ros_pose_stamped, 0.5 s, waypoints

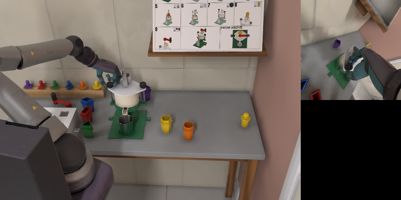R 526 65 200, -1 -2 -100, 57 -82 1, 23, tips 15 26 124, 24 64 126, 6 64 126, -10 40 66, -21 39 59. Base. Camera -479 -457 952, 75 26 -61, 29 -96 -5
pose: {position: {x: 0.5261, y: 0.0648, z: 0.1995}, orientation: {x: 0.955, y: 0.298, z: -0.009, w: 0.006}}
gripper: {position: 0.0230}
thumb: {thumb_x: 0.0146, thumb_y: 0.0259, thumb_z: 0.1245}
index: {index_x: 0.0241, index_y: 0.0641, index_z: 0.1258}
middle: {middle_x: 0.0061, middle_y: 0.0638, middle_z: 0.1258}
ring: {ring_x: -0.0095, ring_y: 0.0404, ring_z: 0.0658}
little: {little_x: -0.0211, little_y: 0.0390, little_z: 0.0593}
base: {forward: 0.0000, left: 0.0000, turn_left: 0.000}

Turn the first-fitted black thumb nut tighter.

pose: {position: {x: 0.5264, y: 0.0656, z: 0.1989}, orientation: {x: 0.993, y: 0.117, z: -0.007, w: 0.009}}
gripper: {position: 0.0037}
thumb: {thumb_x: 0.0187, thumb_y: 0.0585, thumb_z: 0.1133}
index: {index_x: 0.0211, index_y: 0.0488, index_z: 0.1203}
middle: {middle_x: 0.0053, middle_y: 0.0487, middle_z: 0.1191}
ring: {ring_x: -0.0095, ring_y: 0.0404, ring_z: 0.0611}
little: {little_x: -0.0201, little_y: 0.0400, little_z: 0.0542}
